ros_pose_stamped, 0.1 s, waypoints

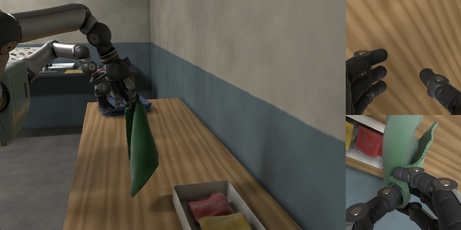R 542 -233 408, 39 7 -92, -48 86 -14, 0, tips 0 -7 145, 23 -3 144, 0 11 149, -23 -6 143. L 485 321 232, 46 -1 -89, 69 -63 36, 40, tips 0 29 145, 23 -28 147, 0 -28 147, -23 -29 147. Base. Camera 482 -1301 674, 18 94 -29, 98 -19 0
right_pose: {position: {x: 0.5421, y: -0.2328, z: 0.4084}, orientation: {x: -0.260, y: 0.944, z: -0.019, w: 0.203}}
right_gripper: {position: 0.0003}
right_thumb: {thumb_x: 0.0000, thumb_y: -0.0070, thumb_z: 0.1454}
right_index: {index_x: 0.0230, index_y: -0.0029, index_z: 0.1436}
right_middle: {middle_x: 0.0000, middle_y: 0.0111, middle_z: 0.1486}
right_ring: {ring_x: -0.0230, ring_y: -0.0056, ring_z: 0.1430}
left_pose: {position: {x: 0.4849, y: 0.3208, z: 0.2323}, orientation: {x: 0.877, y: 0.417, z: 0.212, w: 0.107}}
left_gripper: {position: 0.0401}
left_thumb: {thumb_x: 0.0000, thumb_y: 0.0294, thumb_z: 0.1449}
left_index: {index_x: 0.0230, index_y: -0.0277, index_z: 0.1467}
left_middle: {middle_x: 0.0000, middle_y: -0.0284, middle_z: 0.1469}
left_ring: {ring_x: -0.0230, ring_y: -0.0285, ring_z: 0.1469}
base: {forward: 0.0000, left: 0.0000, turn_left: 0.000}

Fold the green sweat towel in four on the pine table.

right_pose: {position: {x: 0.5642, y: -0.1633, z: 0.4279}, orientation: {x: -0.260, y: 0.944, z: -0.019, w: 0.205}}
right_gripper: {position: 0.0000}
right_thumb: {thumb_x: 0.0000, thumb_y: 0.0091, thumb_z: 0.1364}
right_index: {index_x: 0.0230, index_y: -0.0032, index_z: 0.1434}
right_middle: {middle_x: 0.0000, middle_y: -0.0048, middle_z: 0.1424}
right_ring: {ring_x: -0.0230, ring_y: -0.0063, ring_z: 0.1430}
left_pose: {position: {x: 0.4877, y: 0.3157, z: 0.2364}, orientation: {x: 0.908, y: 0.322, z: 0.247, w: 0.104}}
left_gripper: {position: 0.0395}
left_thumb: {thumb_x: 0.0000, thumb_y: 0.0295, thumb_z: 0.1449}
left_index: {index_x: 0.0230, index_y: -0.0269, index_z: 0.1468}
left_middle: {middle_x: 0.0000, middle_y: -0.0278, middle_z: 0.1469}
left_ring: {ring_x: -0.0230, ring_y: -0.0280, ring_z: 0.1467}
base: {forward: 0.0003, left: -0.0006, turn_left: 0.000}
